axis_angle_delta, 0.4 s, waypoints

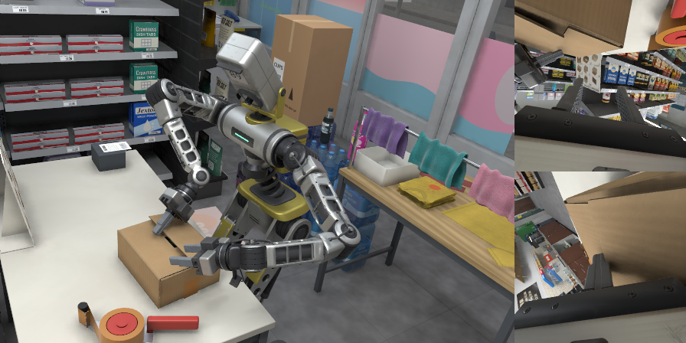R 461 71 120, 80 20 -57, -59 4 -81, 0. L 505 274 186, 41 -84 -36, 91 42 4, 56. Base. Camera 1046 1094 956, -61 -65 -46, -77 63 12

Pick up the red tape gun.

right position: 0.0 0.0 -0.3; rotation: 0.01 1.00 0.00 0.4
left position: 0.8 0.0 -1.3; rotation: -0.25 0.87 0.43 28.2
base: 0.0 0.0 0.0
